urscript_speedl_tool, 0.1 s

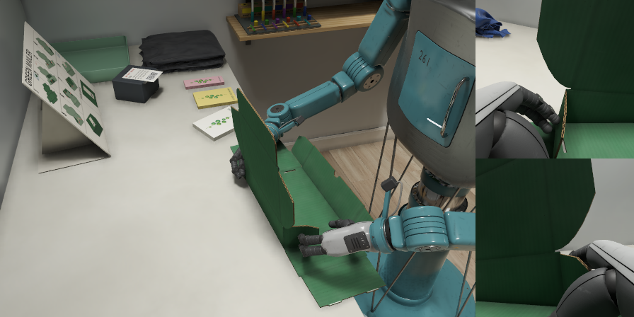R 42 700 812, 6 47 -88, -88 -40 -27, 80, tips 30 0 125, 21 95 125, 4 95 125. L 164 670 591, -28 62 73, 89 -13 45, 58, tips 15 -11 124, 21 -85 125, 4 -83 125. Base. Camera 722, -1 62 78, 100 1 0

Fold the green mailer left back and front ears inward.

speedl(in_tool([0.000, 0.000, 0.000, 0.00, 0.00, 0.00]), a=5) # right
rq_move(34) # right
set_thumb([0.000, 0.000, 0.000]) # right
set_index([0.000, 0.000, 0.000]) # right
set_middle([0.000, 0.000, 0.000]) # right
speedl(in_tool([0.049, 0.024, 0.072, 0.00, 0.00, 0.00]), a=5) # left
rq_move(104) # left
set_thumb([0.000, 0.000, 0.000]) # left
set_index([0.000, 0.000, 0.000]) # left
set_middle([0.000, 0.000, 0.000]) # left
set_base([0.000, 0.000, 0.00])
